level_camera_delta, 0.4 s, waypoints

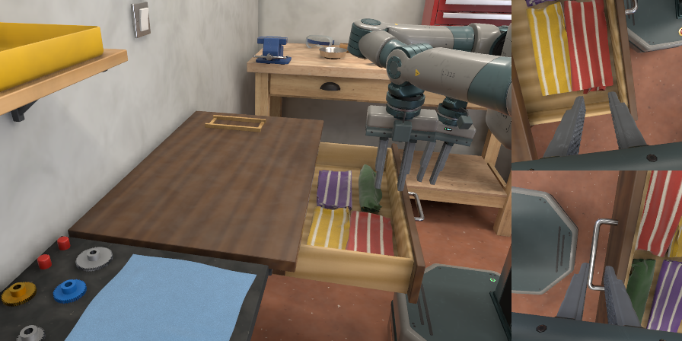R 465 517 999, -13 99 3, -97 -14 22, 23. L 290 421 790, 2 99 10, 98 0 -22, 35. Base. Camera 1333, 0 45 89, 100 -1 0

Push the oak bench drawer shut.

R495596498500500500500 L500500500
